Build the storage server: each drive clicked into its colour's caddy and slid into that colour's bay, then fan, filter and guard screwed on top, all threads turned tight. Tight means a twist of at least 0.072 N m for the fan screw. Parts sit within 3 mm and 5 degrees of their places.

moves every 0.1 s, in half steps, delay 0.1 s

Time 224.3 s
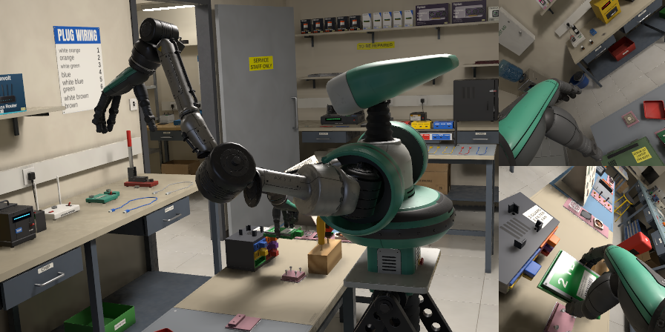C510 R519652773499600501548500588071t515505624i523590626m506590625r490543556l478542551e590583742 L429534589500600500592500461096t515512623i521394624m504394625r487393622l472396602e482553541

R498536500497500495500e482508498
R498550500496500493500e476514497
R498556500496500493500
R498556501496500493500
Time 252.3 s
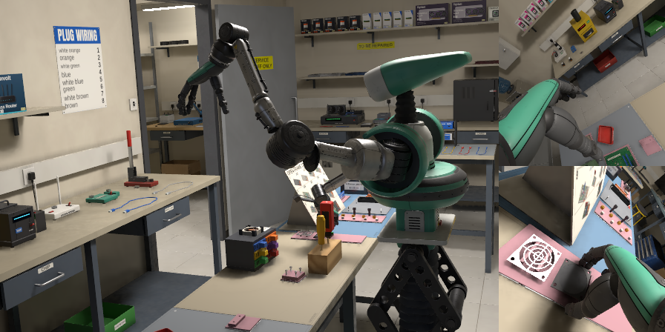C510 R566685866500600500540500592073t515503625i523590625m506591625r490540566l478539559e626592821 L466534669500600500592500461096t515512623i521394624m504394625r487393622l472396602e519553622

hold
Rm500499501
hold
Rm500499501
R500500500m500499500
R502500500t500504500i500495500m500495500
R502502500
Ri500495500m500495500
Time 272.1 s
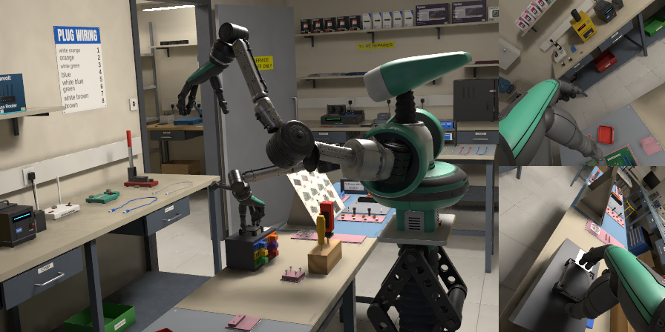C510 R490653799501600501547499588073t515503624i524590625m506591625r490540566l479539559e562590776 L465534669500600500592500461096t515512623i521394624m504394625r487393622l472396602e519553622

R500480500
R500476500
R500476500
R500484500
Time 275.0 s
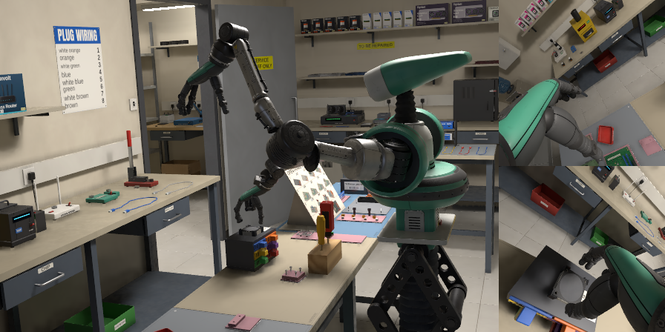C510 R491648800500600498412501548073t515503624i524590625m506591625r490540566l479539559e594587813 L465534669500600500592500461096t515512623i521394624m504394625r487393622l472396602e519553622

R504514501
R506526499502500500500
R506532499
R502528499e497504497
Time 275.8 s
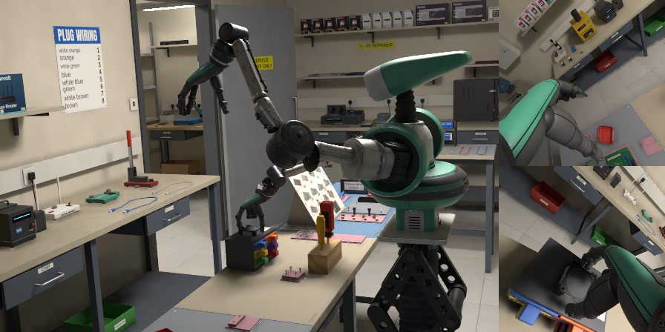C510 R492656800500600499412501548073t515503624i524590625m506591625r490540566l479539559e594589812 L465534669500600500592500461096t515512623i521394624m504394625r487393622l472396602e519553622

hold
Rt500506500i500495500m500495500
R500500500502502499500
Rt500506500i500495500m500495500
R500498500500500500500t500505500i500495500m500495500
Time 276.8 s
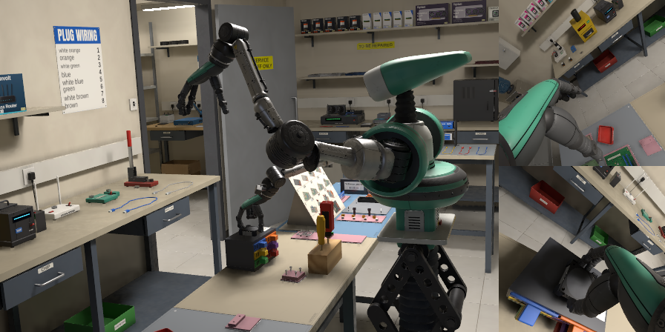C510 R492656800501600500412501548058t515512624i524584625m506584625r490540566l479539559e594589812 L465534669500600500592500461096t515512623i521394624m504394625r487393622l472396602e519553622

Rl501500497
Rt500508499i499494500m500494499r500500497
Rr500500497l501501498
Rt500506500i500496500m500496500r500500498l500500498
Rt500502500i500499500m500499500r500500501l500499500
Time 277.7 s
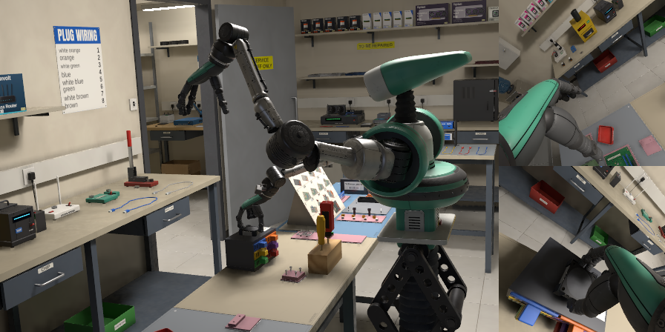C510 R492656800501600500412501548060t515511624i524586625m506586625r491540563l479539556e594589812 L465534669500600500592500461096t515512623i521394624m504394625r487393622l472396602e519553622

Rt500493500i500505500m500505500r500500501l500500501
Rm500504500r500500502l500500502
Rt500495500
Rl500500502
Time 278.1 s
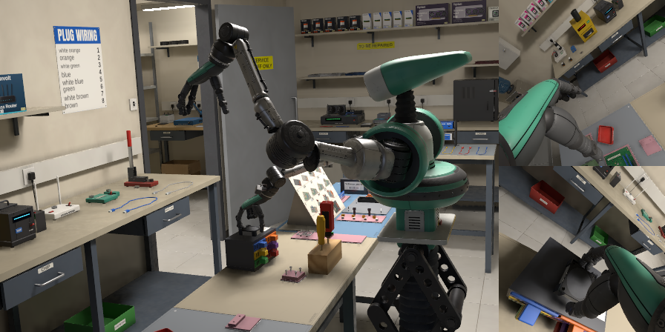C510 R492656800501600500412501548072t515504624i524590625m506590625r491540565l479539558e594589812 L465534669500600500592500461096t515512623i521394624m504394625r487393622l472396602e519553622

R500496500r499500501
R502482500
R505464505l500500501
R519454523
R536454547
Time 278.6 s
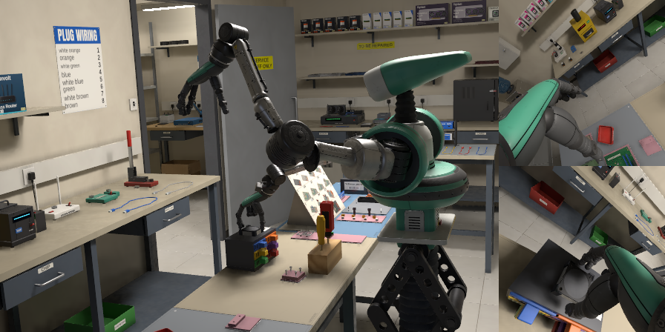C510 R492651801500600500412500548072t515503624i524590625m506590625r490540566l478539559e596587814 L465534669500600500592500461096t515512623i521394624m504394625r487393622l472396602e519553622

R555458572500498500500
R568458588500496500500
R574466595e588472529
R576474598498498500500e585474522
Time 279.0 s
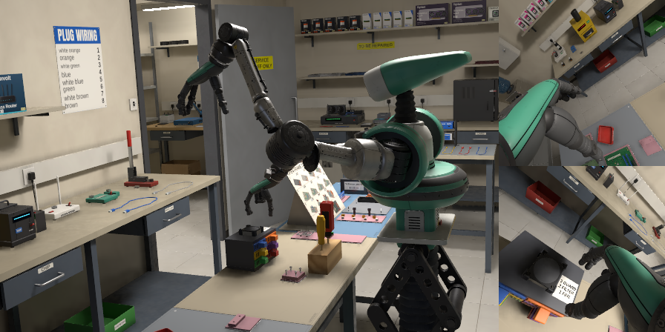C510 R504642817500600500412500547072t515503624i524590625m506590625r490540566l478539559e612582821 L465534669500600500592500461096t515512623i521394624m504394625r487393622l472396602e519553622

R578486598498496500500e583480515
R577498600e574486509
R575510600500498500500
R574526595500498500500
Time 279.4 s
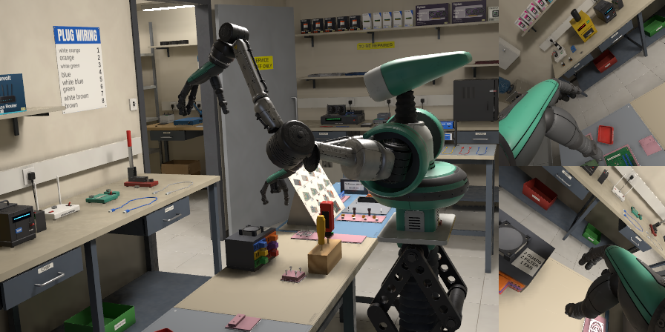C510 R520640838500600500411500545072t515503624i524590625m506590625r490540566l478539559e628579823 L466534669500600500592500461096t515512623i521394624m504394625r487393622l472396602e519553622

R570550588
R561568580500498500500
R554576570500496498500
R546572560
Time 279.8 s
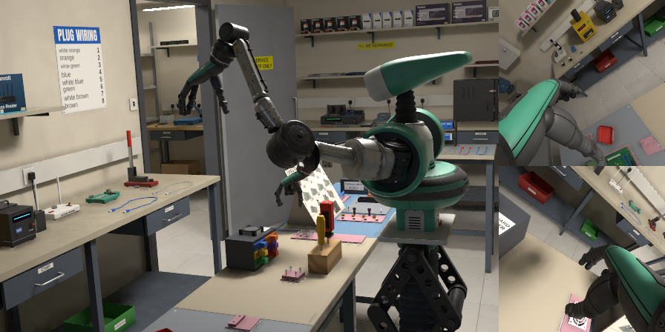C510 R534651856500600499410500543072t515503624i524590625m506590625r490540566l478539559e634580823 L466534669500600500592500461096t515512623i521394624m504394625r487393622l472396602e519553622

R538564548502498500500
R532554540
R524542530
R517530523
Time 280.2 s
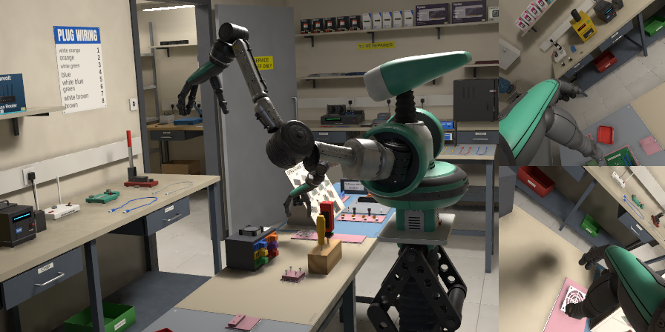C510 R541664866500600500409500542072t515503624i524590625m506590625r490540566l478539559e633584822 L465534669500600500592500461096t515512623i521394624m504394625r487393622l472396602e519553622

R509516512
R503504505
hold
hold
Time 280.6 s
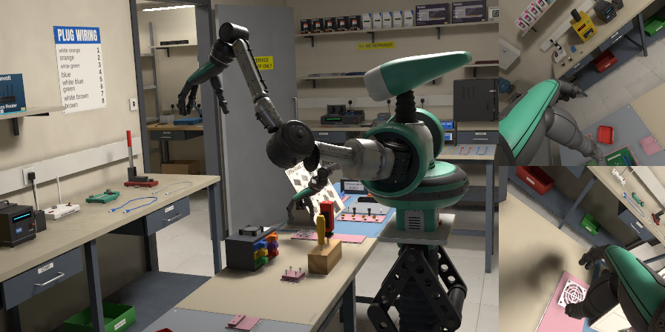C510 R543667868500600500409500542072t515503624i524590625m506590625r490540566l478539559e633584822 L465534669500600500592500461096t515512623i521394624m504394625r487393622l472396602e519553622

R506516510500498500500
R514534520
R518548527
R518550529
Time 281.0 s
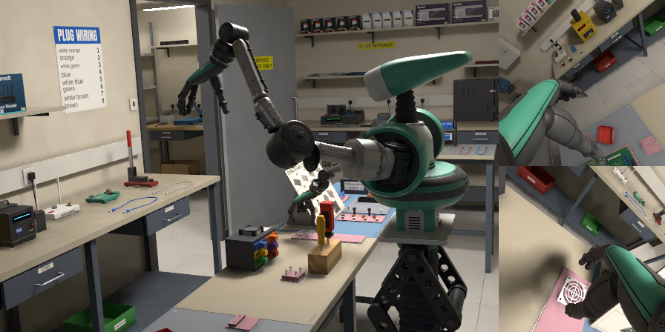C510 R545673872500600500409500541072t515503624i524590625m506590625r490540566l478539559e631587822 L466534669500600500592500461096t515512623i521394624m504394625r487393622l472396602e519553622

R513548522
R509542512
R504532507
R501524502
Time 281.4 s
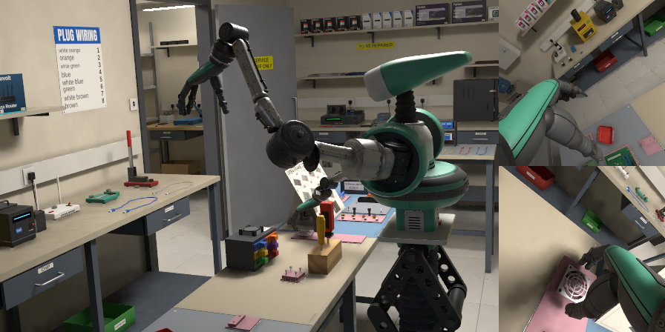C510 R547682875500600500409500541072t515503624i524590625m506590625r490540566l478539559e627593820 L465534669500600500592500461096t515512623i521394624m504394625r487393622l472396602e519553622

R500512500
hold
R500500500
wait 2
R500500500
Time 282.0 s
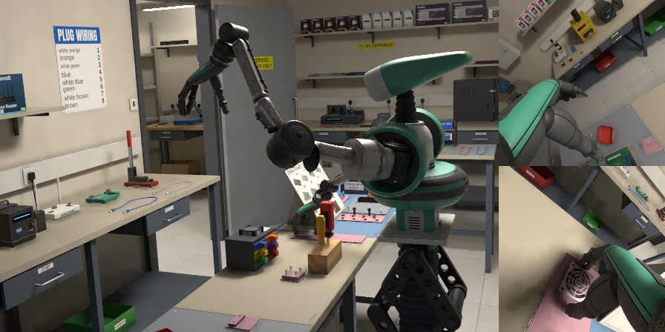C510 R547684875500600500409500541072t515503624i524590625m506590625r490540566l478539559e626594820 L466534669500600500592500461096t515512623i521394624m504394625r487393622l472396602e519553622

R500502500
Re496496501
R500502500
R500502500
hold
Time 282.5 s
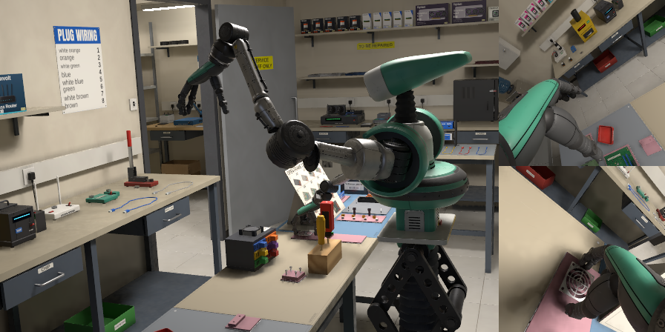C510 R547685875500600500409500541072t515503624i524590625m506590625r490540566l478539559e625594820 L465534669500600500592500461096t515512623i521394624m504394625r487393622l472396602e519553622

R500502500
R500504500
hold
R500500500
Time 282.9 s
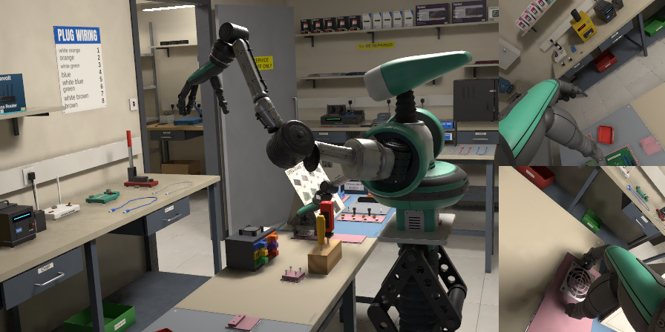C510 R547685875500600500409500541072t515503624i524590625m506590625r490540566l478539559e625594820 L466534669500600500592500461096t515512623i521394624m504394625r487393622l472396602e519553622

Rm500501500
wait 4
Rt500504500i500496500m500496501
Rt500505500i500495500m500495500
Rm500495500
Rt500504500i500495500m500495500
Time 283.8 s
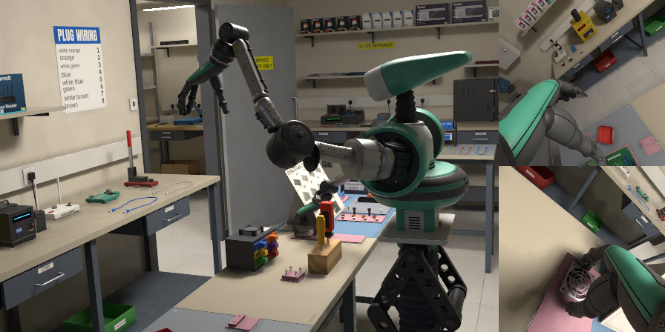C510 R547685875500600500409500541064t515507624i524586625m506586625r490540566l478539559e625594820 L465534669500600500592500461096t515512623i521394624m504394625r487393622l472396602e519553622

Rt500504500i500495500m500495500
Rt500504500i500495500m500495500
Rt500504500i500495500m500495500
Rt500502500i500499500m500499500
Rt500507500i500498500m500498500r500501499l501500499
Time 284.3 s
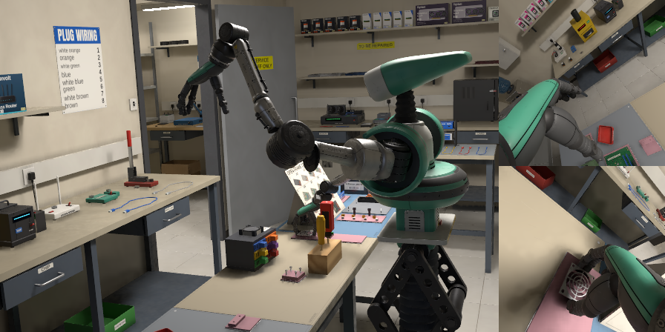C510 R547685875500600500409500541058t515509624i524581626m506582625r490540566l478539559e625594820 L466534669500600500592500461096t515512623i521394624m504394625r487393622l472396602e519553622

Rt501510500i500497500m500497500r500500497l501501497
hold
Ri499495499m500495499r500500497l501500497
R500500500r500500497l501500498
R500494500t500509499l500500498
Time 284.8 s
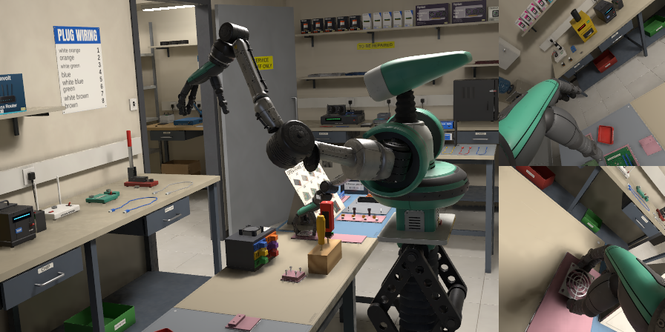C510 R547685875500600500409500541056t515511625i524581625m506582625r490540562l479540556e625594820 L466534669500600500592500461096t515512623i521394624m504394625r487393622l472396602e519553622

R500486500r500500497l500500498
R500472498
R496456493i500496500r500501497l500501498
R486438482500502500500
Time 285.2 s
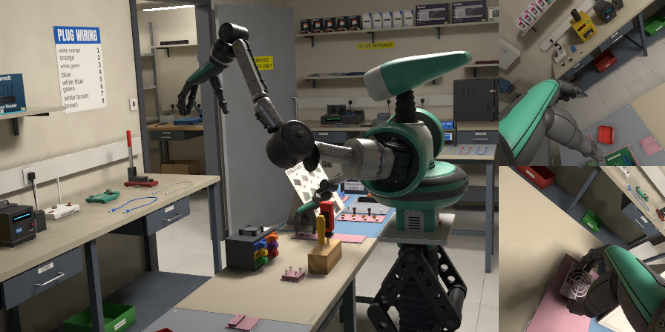C510 R547681875500600500409500541056t515510624i523581625m506582625r490540559l479540554e628591821 L465534670500600500592500461096t515512623i521394624m504394625r487393622l472396602e519553622

R475424467
R467412455498502500500r500501498l500501498
R460404450498502500500
R455400444
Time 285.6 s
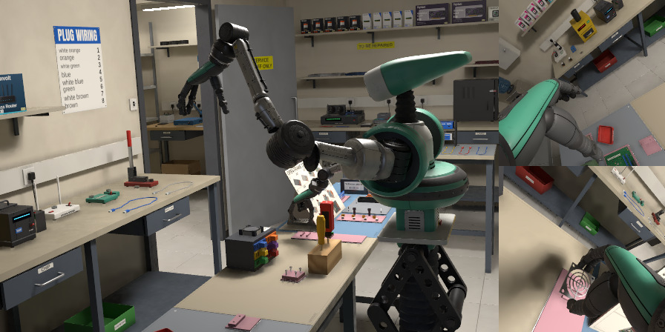C510 R542665868500600500409500542056t515510624i524581625m506582625r490541557l478541551e633582822 L466534669500600500592500461096t515512623i521394624m504394625r487393622l472396602e519553622

R452402440500502500500r500502499
R448412432
R442428425498504500500
R432450414e467490502
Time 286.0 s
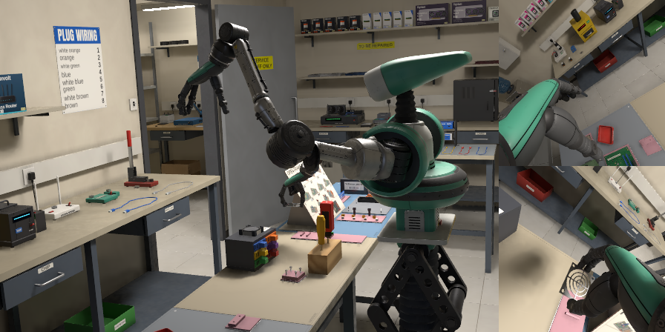C510 R531645854500600500410500544056t515510624i524581625m506582625r490543556l478541551e633579823 L466534669500600500592500461096t515512623i521394624m504394625r487393622l472396602e519553622

R427470407500502500500
R424486404500502500500
R424496402
R424500402
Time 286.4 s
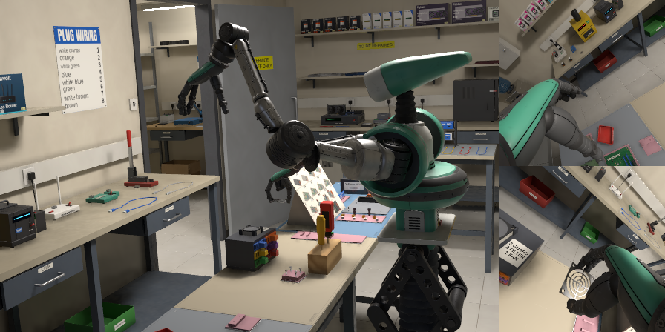C510 R516640835500600500411500546056t515510624i524581625m506582625r490543556l478541551e621579823 L465534669500600500592500461096t515512623i521394624m504394625r487393622l472396602e519553622

R426500405500502500500
R432502412
R440504422500502500500e431506480
R451512437
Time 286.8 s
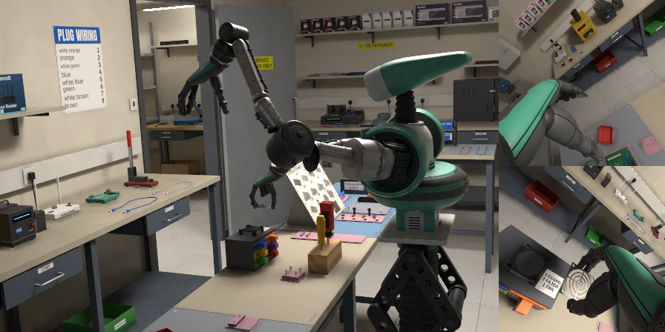C510 R502640815500600500412501547056t515510624i524581625m506582625r490543556l478541551e606582819 L465534669500600500592500461096t515512623i521394624m504394625r487393622l472396602e519553622

R460522450
R478532470
R491532488500502502500
R499520498
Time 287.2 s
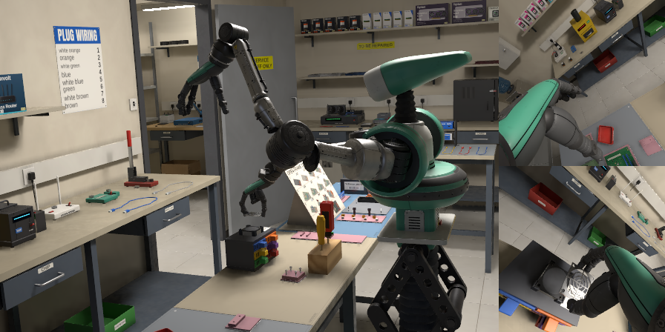C510 R495645806501600500412501547056t515510624i524581625m506582625r490543556l478541551e599585816 L465534669500600500592500461096t515512623i521394624m504394625r487393622l472396602e519553622

hold
hold
hold
R498504491496500499500
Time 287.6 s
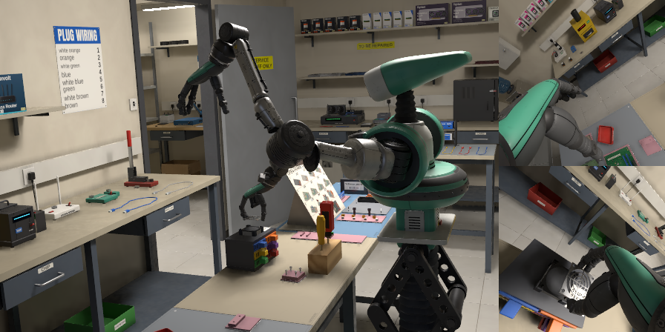C510 R494647806500600499412500548056t515510624i524581625m506582625r490543556l478541551e599585816 L466534669500600500592500461096t515512623i521394624m504394625r487393622l472396602e519553622

R493508484490500498500
R488512479486500497500
R487512476484498498500
R489512477486498499500
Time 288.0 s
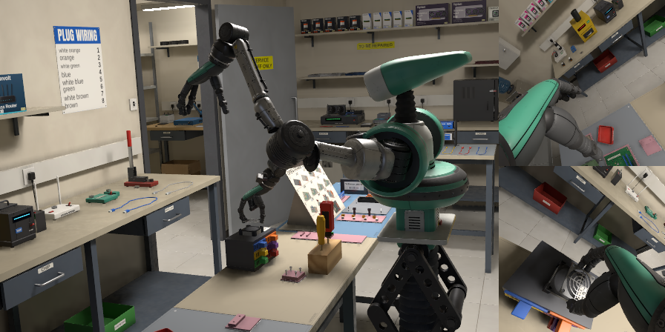C510 R493649802502600491412506547056t515510624i524581625m506582625r490543556l478541551e596587814 L465534669500600500592500461096t515512623i521394624m504394625r487393622l472396602e519553622

R490510481488500499500
R494510492492500500500
R498510501494500499500
R499510506496500499500
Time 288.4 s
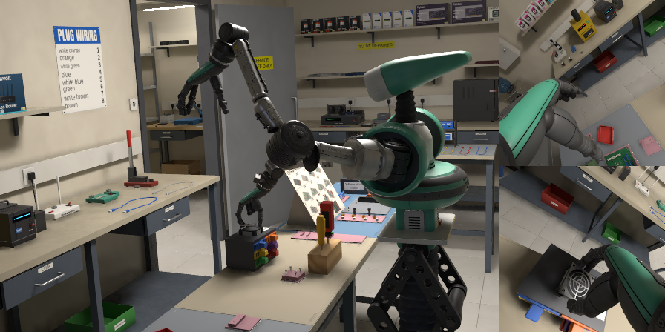C510 R491652799503599484412510546056t515510624i524581625m506582625r490543556l478541551e595588813 L465534669500600500592500461096t515512623i521394624m504394625r487393622l472396602e519553622

R499508506
R497506503
R498504501
R500504500504500507500
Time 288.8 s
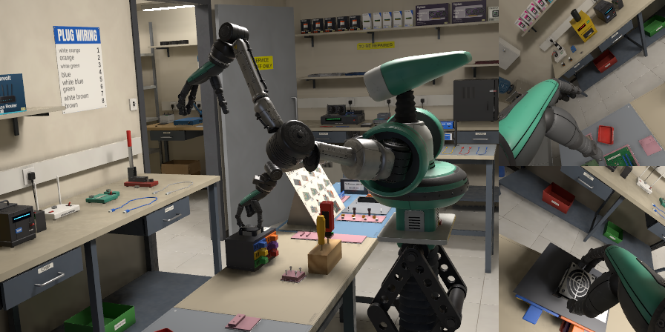C510 R491653800503599483412510546056t515510624i524581625m506582625r490543556l478541551e594589813 L465534669500600500592500461096t515512623i521394624m504394625r487393622l472396602e519553622

R504504499509502514500
R506502501507502512500e518496510
R505500503
R502502500509500498500
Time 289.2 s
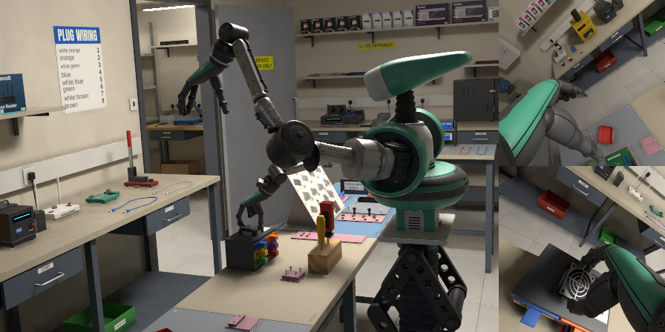C510 R491654801495599488412502547056t515510624i524581625m506581625r490543556l478541551e597589814 L466534669500600500592500461096t515512623i521394624m504394625r487393622l472396602e519553622

R500504498516500491500
R499504496517500490500
R499504496514500491500
hold
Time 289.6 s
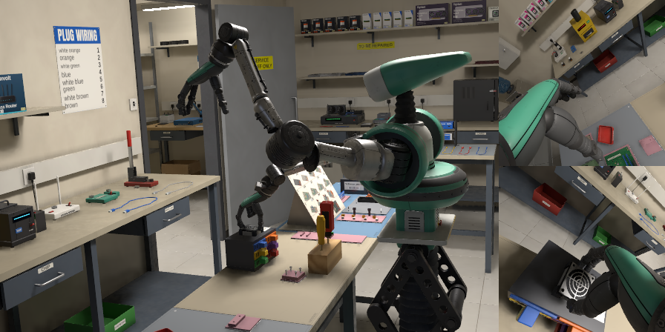C510 R491655800501600498412502548056t515511624i524581625m506581625r490543556l478541551e593588813 L465534669500600500592500461096t515512623i521394624m504394625r487393622l472396602e519553622

hold
hold
hold
Rt500507500i500496500m500497500
Rt500502500i500499500m500499500
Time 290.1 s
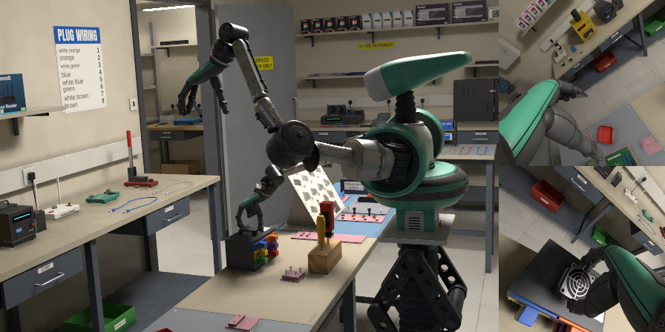C510 R491655800502600499412502548056t515511624i524582625m506582625r490543556l478541551e593588812 L465534669500600500592500461096t515512623i521394624m504394625r487393622l472396602e519553622

Rt500499500i500501500m500501500
Rt500499500i500501500m500501500
Rt500498500i500502500m500502500
Rt500497500i500502500m500502500
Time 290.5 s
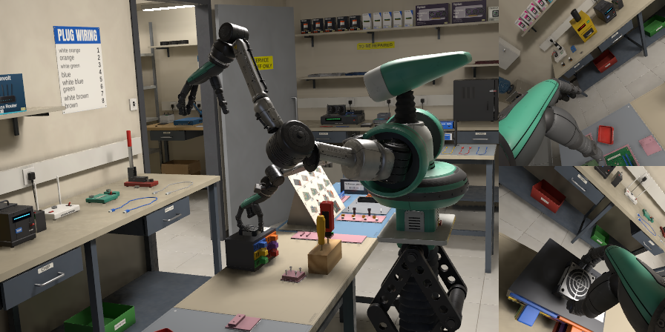C510 R491655800502600499412502548060t515509624i524584625m507584625r490543556l478541551e593588812 L465534669500600500592500461096t515512623i521394624m504394625r487393622l472396602e519553622

Rt500494500i500506500m500505500r500499501l500499501
Rt500496500m500505500r500499502
Rr500499505l500499504
Rr500499504l501499504
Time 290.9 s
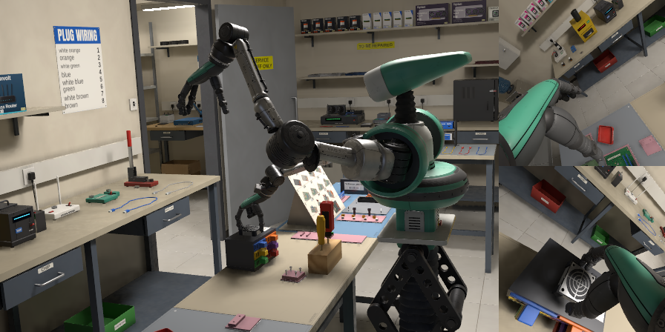C510 R491655800502600499412502547070t515505624i524589625m507589625r490542558l478540552e593588812 L465534669500600500592500461096t515512623i521394624m504394625r487393622l472396602e519553622

R500498500r500499506l501499506
R500490500r500499505
R500480498r500499505l501500504
R500472498r500500502l500500502
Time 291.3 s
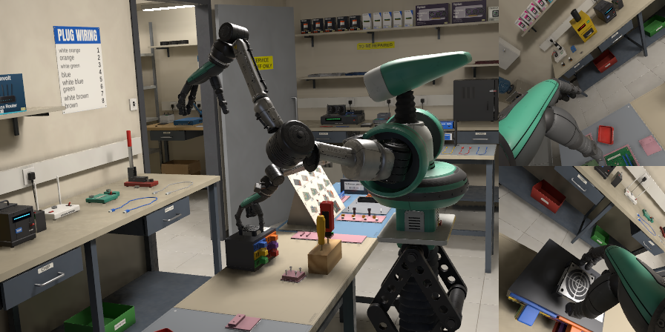C510 R491653800502600499412502547070t515504624i524589625m507589625r490540565l479539558e593588813 L465534669500600500592500461096t515512623i521394624m504394625r487393622l472396602e519553622

R500472500r500500501
R500480500
hold
R500500500
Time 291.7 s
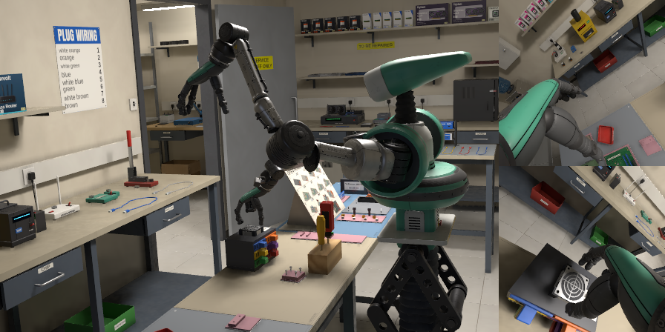C510 R491649800502600499412502547070t515504624i524589625m507589625r490540566l478539559e594587813 L465534669500600500592500461096t515512623i521394624m504394625r487393622l472396602e519553622

hold
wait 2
R512488482t500506500i500494500m500494500
R525474465t500511500i500488500m500489500
R537462445t500512500i500488500m500488500
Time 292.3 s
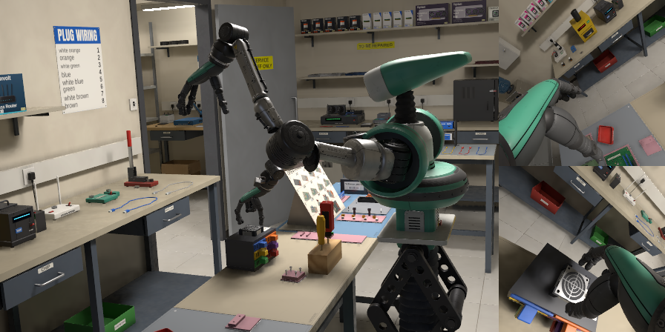C510 R493648798502600499412502547064t515507624i524586625m507586625r490540566l478539559e595586814 L465534670500600500592500461096t515512623i521394624m504394625r487393622l472396602e519553622

R548460433t500511500i500488500m500488500e520482513
R558468417500500500500t500510500i500488500m500488500
R564478408t500509500i500488500m500488500
R565500404500500500500t500509500i500495500m500495500
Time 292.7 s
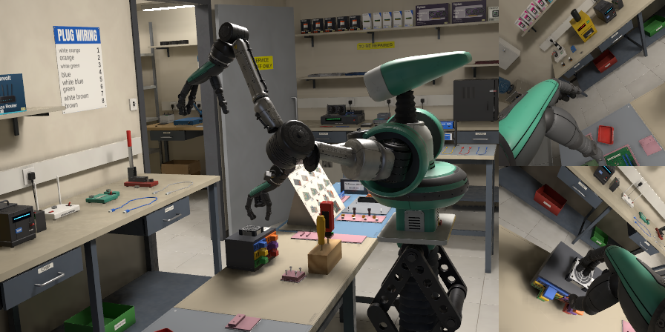C510 R503641783501600500412501548034t515521624i524570625m507570625r490540566l478539559e599584816 L466534669500600500592500461096t515512623i521394624m504394625r487393622l472396602e519553622

R564524410t500508500i500495500m500495500
R555556422t500507498i499495499m500495498e492526490
R546580437t500501500i500498500m500498500e489536485
R535588448500500500500t500504499i500498499m500498499e488540483
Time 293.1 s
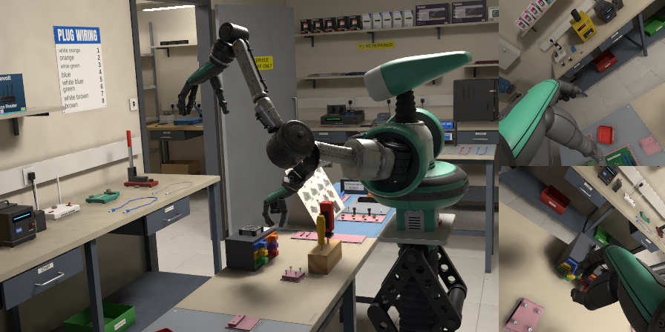C510 R516648766501600500412500548017t515531624i523562625m507563624r490540566l478539559e598589814 L466534669500600500592500461096t515512623i521394624m504394625r487393622l472396602e519553622

R530584458t502517494i499492497m499492497r500500498l501500498e490540483
R524570467t500501500i500499500m500499500r500500501l501500500
R518558473t501510497i499495499m500495498r500500499l500500499
R515546479t499491503i501505502m500505502r500500501l500500501
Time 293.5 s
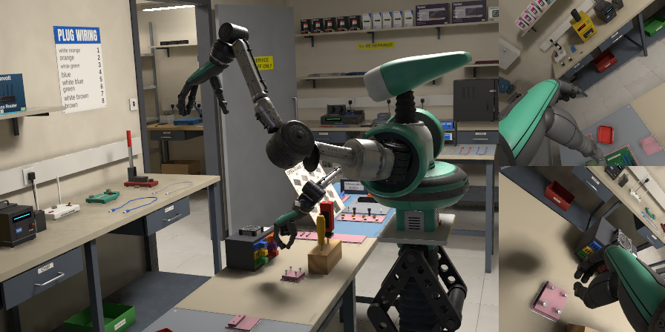C510 R522664757501600500412500548006t516538622i523559624m506559624r490540565l479539559e596597811 L465534669500600500592500461096t515512623i521394624m504394625r487393622l472396602e519553622

R512536484
R506520491
R502506499
hold
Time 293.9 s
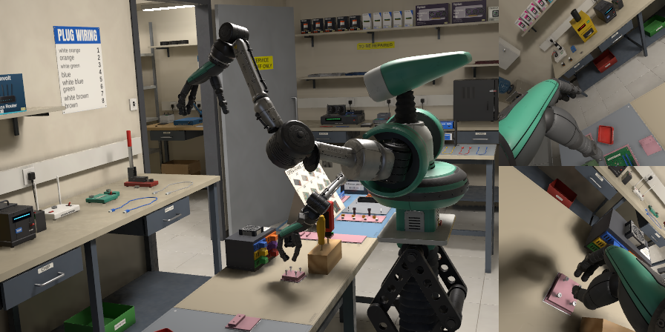C510 R524670755500600500412500548017t515532624i524563625m506563625r490540566l479539559e596600809 L465534669500600500592500461096t515512623i521394624m504394625r487393622l472396602e519553622

hold
R492516498
R485534494500502500500
R485542492
R489538495e487512485
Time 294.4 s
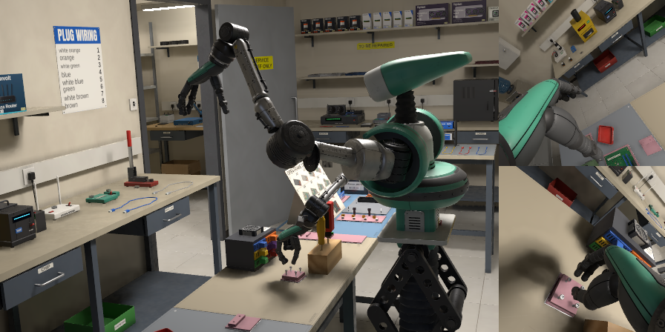C510 R522675754501600500413501549017t515531624i524563625m506563625r490540566l479539559e594603807 L466534669500600500592500461096t515512623i521394624m504394625r487393622l472396602e519553622

R494530499
R498522500
hold
hold
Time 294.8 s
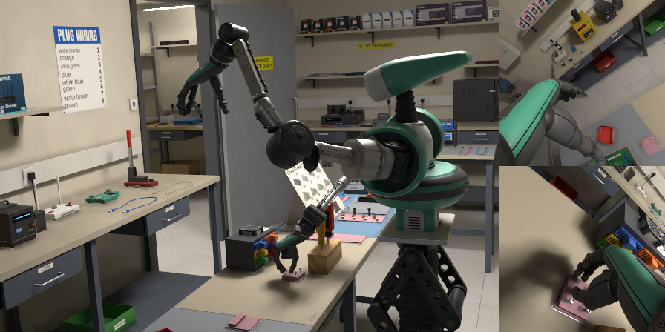C510 R521681753501600500413501549017t515531624i524563625m506563625r490540566l479539559e593604805 L465534669500600500592500461096t515512623i521394624m504394625r487393622l472396602e519553622

R500500500
R500500500
hold
R500500500
R500502500
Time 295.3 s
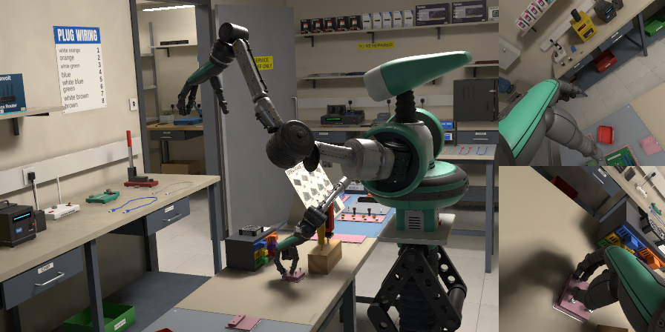C510 R521681753500600500413500549017t515531624i524563625m506563625r490540566l479539559e593604805 L465534669500600500592500461096t515512623i521394624m504394625r487393622l472396602e519553622

hold
R500502500
R500504500
R500500500
Rt500499501
hold
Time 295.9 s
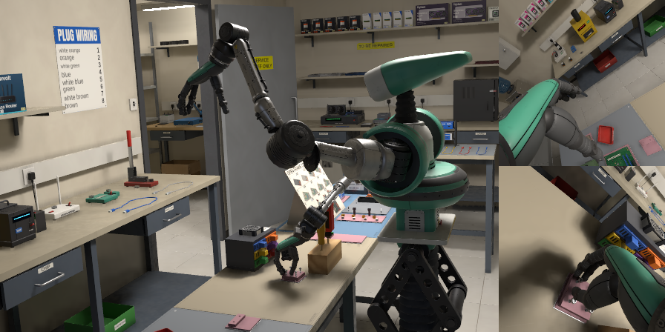C510 R521682753501600500413501549017t515531624i524563625m506563625r490540566l479539559e593605805 L466534669500600500592500461096t515512623i521394624m504394625r487393622l472396602e519553622

hold
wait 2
R502494500501502502500t500502500i500498500m500499500
R502488500t500506500i500495500m500496500
hold
